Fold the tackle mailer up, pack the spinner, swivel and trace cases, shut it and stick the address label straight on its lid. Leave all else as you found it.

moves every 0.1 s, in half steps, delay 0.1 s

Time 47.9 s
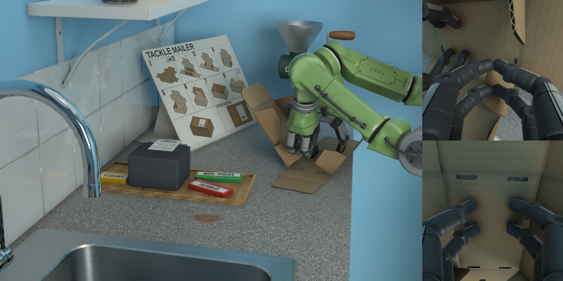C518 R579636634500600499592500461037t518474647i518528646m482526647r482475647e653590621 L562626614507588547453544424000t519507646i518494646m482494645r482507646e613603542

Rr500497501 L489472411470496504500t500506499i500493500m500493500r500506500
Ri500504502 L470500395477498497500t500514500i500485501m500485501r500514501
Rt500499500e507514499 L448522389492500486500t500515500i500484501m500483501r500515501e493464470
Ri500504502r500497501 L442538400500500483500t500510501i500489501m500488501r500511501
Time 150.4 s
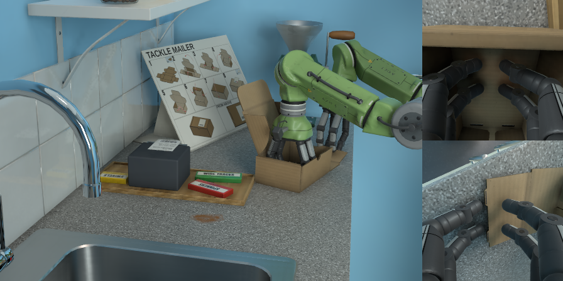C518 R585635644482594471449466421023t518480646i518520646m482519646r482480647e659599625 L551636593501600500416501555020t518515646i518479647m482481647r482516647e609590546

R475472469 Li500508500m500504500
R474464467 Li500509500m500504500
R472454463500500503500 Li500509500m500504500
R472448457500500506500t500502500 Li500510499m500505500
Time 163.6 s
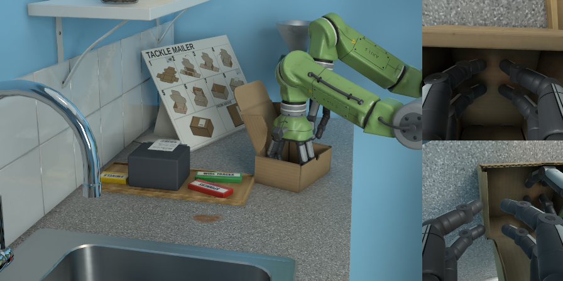C518 R565617615487598487446482418018t519482646i518516646m482519646r482483647e643587619 L551636593500600500417500555014t519515646i518485646m482485646r482516646e609590546

R494502500496500501500t500505500i500495500m500495500r500505500
R494502500t500505500i500495500m500495500r500505500 Lr500499501
Rt500505500i500495500m500495500r500505500
R496502499499500499500t499505500i500495500m500495500r500505500
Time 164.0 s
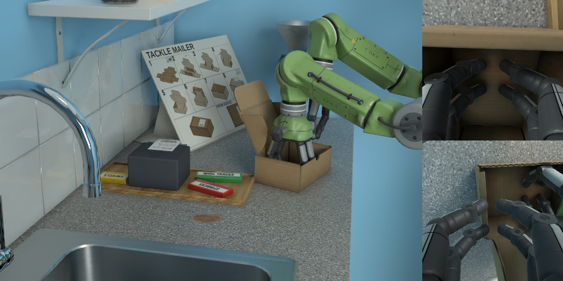C518 R565617615486598485446480419007t519488647i518511647m482513647r482488647e643588620 L551636593500600500417500555015t519515646i518485646m482485646r482516646e609590546

Rt499505500i500495500m500495500r500505500 Lt500501501
Rt500505500i500495500m500495500r500505500 Lm500501501
Rt500504500m500495500r500504500
Rt500505498i500493497m500493497r500507497
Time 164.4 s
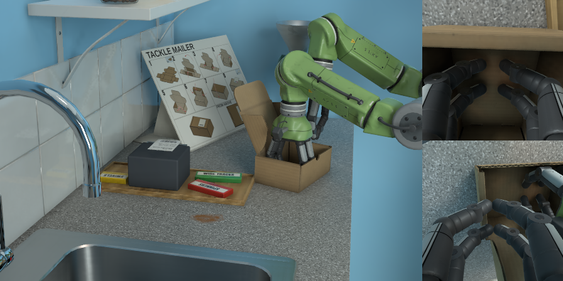C518 R565617615486598484446479419000t518493647i518507647m482508647r482493647e643588620 L551636593500600500416500555015t519515647i518484647m482485647r482515647e609590546

R497502500m500494497r500507497 Lm500501501
Ri500492497m500494497
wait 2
R497512500 Lr500501501
R499520501
R496522501i500494497m500495498 Lr500501500
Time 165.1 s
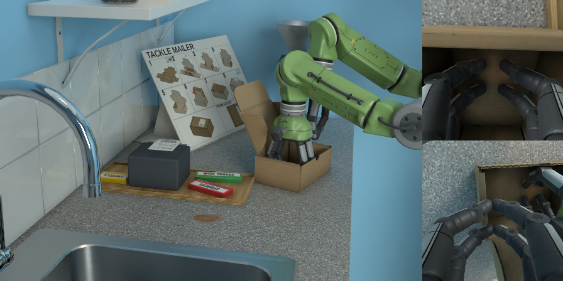C518 R565617615486598484446479419000t518494647i518506647m482507646r482494647e643588620 L551636593500600501416500555015t519515647i518484647m482485647r482515647e609590546

R496520501
R494522500t500506497i500490495m500491496r500510495
R496526499t500513494i500479489m500480490r500520489
R496528499t500518490i500471482m500472483r500528482
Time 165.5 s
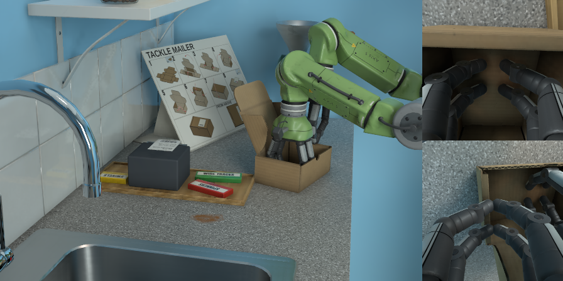C518 R565620615486598484446479419000t519495645i518507647m482507646r482495647e643590620 L551636593500600500417499555015t519516647i518485647m482485647r482516647e609590546

R494530497
Ri500470481 Lm500499500
Lt499500500
Rm500472483
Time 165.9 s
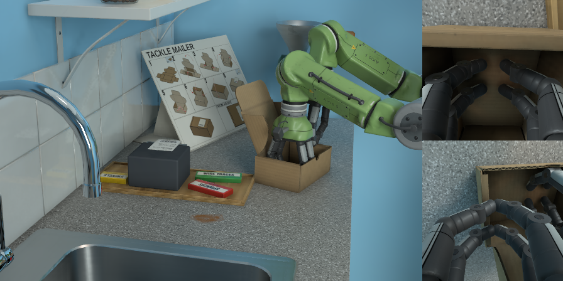C518 R565621615485598484446479419000t519498644i518507647m482506646r482497645e643591620 L551636593500600500417499555015t519516647i518485647m482485647r482516647e609590546

Lm500499501
Rt500516492i500469481 Lr500500501
Li500500502
R497520500t500515492i500470482m500473484r500525485
R499500501503496500500t500496503i500489496m500492497r500506499
R501480501504492504500t500458510i500533506m500535507r500462509 Lt500501500
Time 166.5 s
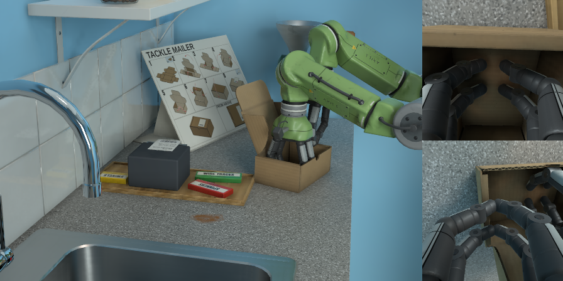C518 R565621615485598485446479419000t519498644i518507647m482506646r482497645e643591620 L551636593499600500416499555015t518515647i518485647m482485646r482516647e609590546

R503474503507486507500t500436505i500564500m500563502r500437503 Lm500499501
R507478504510482510500t500436500i500567498m500567498r500432498
R510486504511478511500t500458491 Lt501500501
R511490506511474511500i500519494
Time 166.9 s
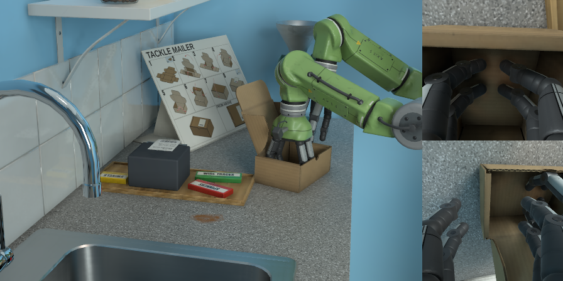C518 R566617616482598488454480413098t519442652i518557652m482556652r482446652e646590619 L551636593500600500416500555015t518516646i518484647m482485647r482515647e609590546

R511494509513470510500t500492497
R510496510513468510500 Lt501500500
R510498510511464509500 Li500501501
R510500513511462509500t500501501 L500526494
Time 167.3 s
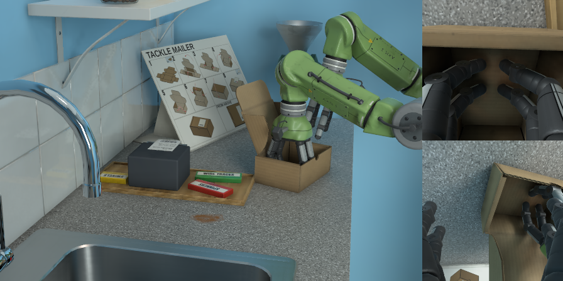C518 R569615618476597491474485405126t519423645i518575646m482575646r482425646e652590619 L551636593500600500417500555015t518515647i518484647m482484647r482515647e609590546

R508504514513458507500t500501500 L500508497501500501500
R510504516513454507500 L501484499504500504500t500501500r500501500
R510502516513450507500 L501456501508500509500r500501500
R514500514511450509500 L507430499511498511500t499502500i500498500m500498500r500502500
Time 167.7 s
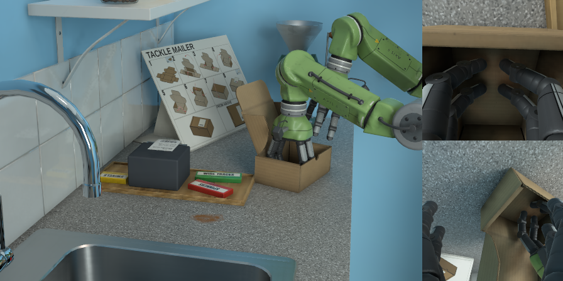C518 R571615621473596492505493400126t519424646i518575646m482575646r482425646e656591619 L551635593499600501417499555015t519515647i518485648m482484647r482515647e610590545

R517500512510454507500 L521418488517492514500t499507500i500492499m500493499r500507500
R517502512508456509500 L532418472522486514500t500512500i500487499m500488499r500512500
R511506511507460507500 L528432448525480506500t500516499i500483499m500483499r500517499
R507508513504462507500 L518450427525478498500t500518500i500481500m500481500r500519500
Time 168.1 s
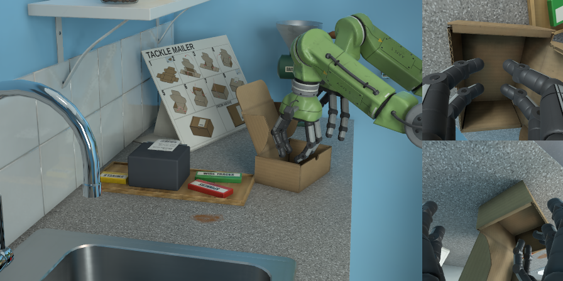C518 R574615624470595488541502409126t519424646i518575646m482575646r482425646e661590620 L554618590488598514414482548032t518524647i518477647m482477647r482523647e619589537

R501510513503462509500 L497468417518472496500t500518500i500481500m500481500r500519500
R501512513503462509500 L479480418509470497500t500518500i500480500m500481500r500519500
R501512513501462507500 L470488426501470499500t500518500i500481500m500481500r500519500
R501512513501464507500 L471492436500474500500t500518500i500481500m500481500r500520500
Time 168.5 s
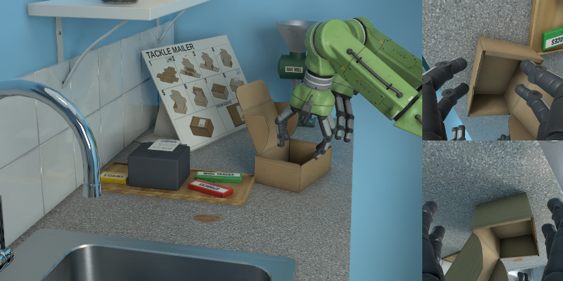C518 R574617626469594483562506422126t519424646i518575646m482575646r482425646e662591620 L554612576486596523407479531070t518544647i518457647m482457647r482542647e623589532

R503512511500468508500 L475494457500484500500t500516500i500481499m500481499r500519499
R504512510498472507500 L481498477501492501500t500515499i500484499m500484499r500516499
R501514507497478506500 L482498490
R499514504497484506500 L479500493501498501500m500495500
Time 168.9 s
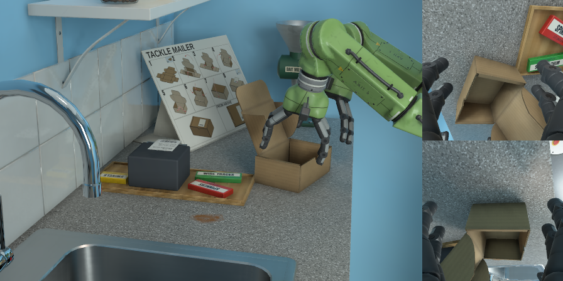C518 R574620628470592475578509438126t519424646i518575646m482575646r482425646e661591621 L548611566483596522404479519114t518565647i518435647m482435647r482565647e622589531

R496516499494490506500 L477498494t500502500
R493518493493496504500 L477498497
R492520489491500503500 L477498500503498500500
R490520487490500501500 L477500500
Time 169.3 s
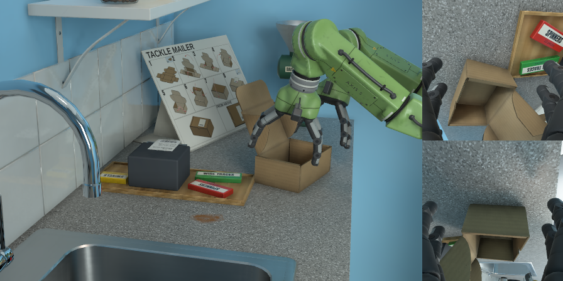C518 R573623628469590468583510445126t519424646i518575646m482575646r482425646e661593622 L542610565483596523404479518124t518570646i518430646m482430646r482570646e617588532

R490520484489500503500 L476500501
R489520483490500504500e496520501 L476498504501500501500
R488520481491500503500 L477498505
R488520479493500501500 L477498505501498501500
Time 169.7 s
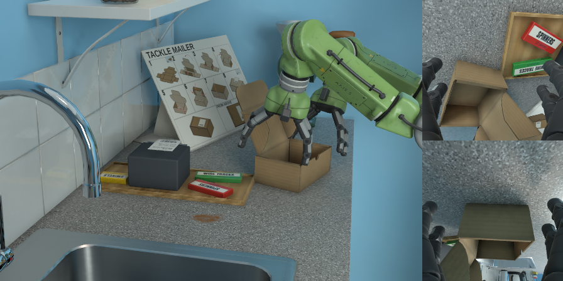C518 R571627625467587463583507444126t519424646i518575646m482575646r482425646e660595622 L538610566483595524404479516124t518570646i518430646m482430646r482570646e613588533

R486516477493500501500 L477496505
R486518477493500501500 L479500507503498500500
R489516480493498501500 L479500507
R492512483493498501500t500504501i500497501m500498501r500503501 L480498508
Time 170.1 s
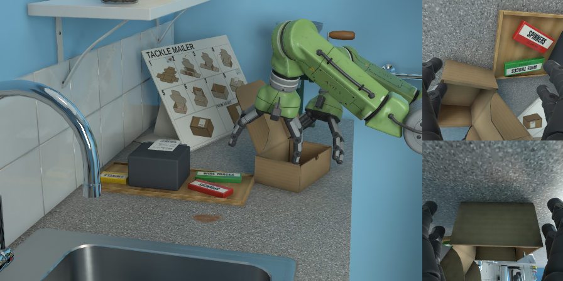C518 R567632620467584458583505444126t519424646i518575646m482575646r482425646e656606623 L532610567483595525404478515124t518570646i518430646m482430646r482570646e607588534

Rt500510501i500492501m500495501r500508501 L481498512500498500500
Rt500514501i500488501m500501500r500512501 L484500518
Rt500512500i500488500m500501500r500512500 L486502520500498497500
Rt500500501i500497501m500494502r500502501 L487502521
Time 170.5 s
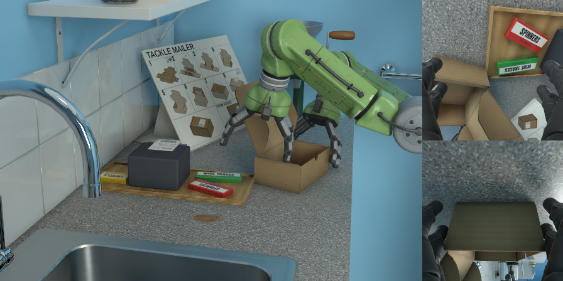C518 R566633618467583455583503445118t519433647i518568647m482573646r482432647e655609624 L528610570483595525403479514124t518570646i518430646m482430646r482570646e604588535

Rt500502502i500491503m500481504r500508503 L484502524500498497500
R503498503t500509503i500482504m500471505r500519504 L485502525500498497500
R514498517t500516502i500474503m500469504r500527503 L484502527500500497500
R526500536t500513501m500473503 L484504527501500496500
